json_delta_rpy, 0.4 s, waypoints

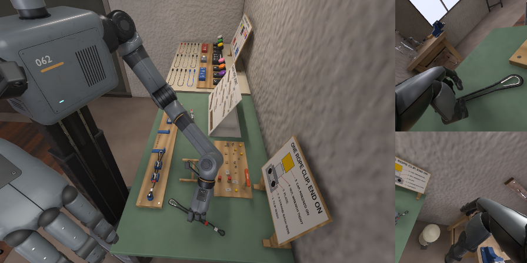R 477 -283 531, 0 0 -100, 100 0 0, 96, tips 17 -13 122, 29 106 123, 6 107 125, -18 107 121. L 516 10 32, 1 0 -100, -19 98 0, 9, tips 17 -29 108, 26 -64 109, 6 -44 75, -13 -40 66. Base. Camera 671 -300 794, -34 65 -68, 88 47 2

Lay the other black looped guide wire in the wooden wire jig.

{"right": {"position": {"x": -0.2, "y": 0.0, "z": 0.1}}, "left": {"position": {"x": -5.6, "y": -1.5, "z": -34.9}, "rotation": {"roll": 0.0, "pitch": 0.0, "yaw": -0.5}, "thumb": {"thumb_x": -0.1, "thumb_y": -0.1, "thumb_z": 0.0}, "index": {"index_x": -0.3, "index_y": 0.5, "index_z": 0.1}, "middle": {"middle_x": 0.0, "middle_y": -0.1, "middle_z": -0.6}, "ring": {"ring_x": 0.0, "ring_y": 0.0, "ring_z": 0.1}}}
